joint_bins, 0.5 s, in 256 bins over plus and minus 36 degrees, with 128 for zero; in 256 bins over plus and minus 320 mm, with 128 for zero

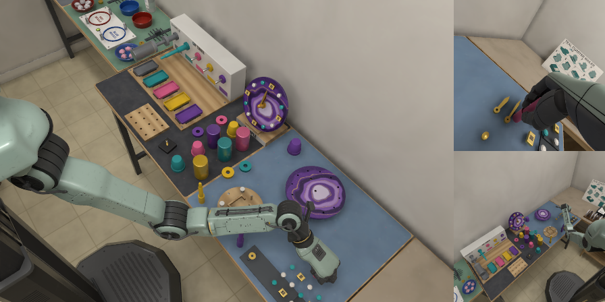R joints 40 36 70 -28 -73 41, 586 -539 62, 2 -11 -99, 15 -98 11, 7, tips 19 42 148, 30 67 150, 8 69 150, -13 49 76. Torso joints 604. Base. Camera 134 -613 1210, 36 44 -82, 78 -62 1

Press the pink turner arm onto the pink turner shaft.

112 123 158 129 104 83 0 128 128 128 128 127 128 128 127 128 128 128 126 128 128 128 128
